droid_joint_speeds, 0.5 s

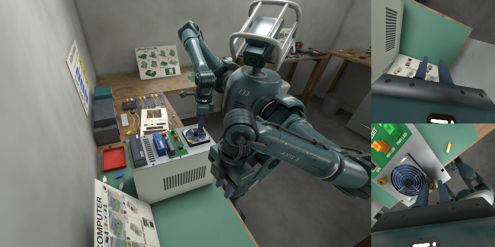R joints 138 4 -110 106 -44 68 109, 307 47 272, 0 -1 -100, -43 -90 1, 23. L joints 127 70 -103 99 106 -110 38, 400 389 326, 0 0 -100, -14 99 0, 27. Torso joints 340. Base. Camera 607 616 759, -30 -74 -60, -93 36 2

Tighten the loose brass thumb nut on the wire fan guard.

[-0.35, 0.09, 0.32, 0.00, -0.34, 0.28, -1.70, 0.79, 0.00, 0.00, 0.00, 0.00, 0.00, 0.00, 0.00, 0.76, 0.000, 0.000, 0.000, 0.000]
